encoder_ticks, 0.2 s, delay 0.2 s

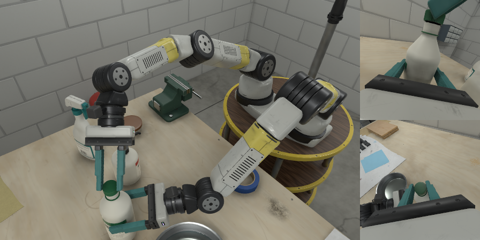R joints 2 59 36 34 -10 58 -43, 889 48 240, 44 56 -70, 79 -61 0, 36. L joints 6 53 4 87 130 42 -160, 895 46 109, 84 -51 -18, -52 -85 1, 83. Camera 989 445 791, -46 -58 -67, -79 62 1
2072,2718,2454,2439,1934,2713,1561,36,2114,2650,2098,3033,3530,2525,231,83

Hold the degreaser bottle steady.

2075,2718,2454,2452,1934,2702,1559,27,2114,2650,2097,3033,3530,2525,229,72
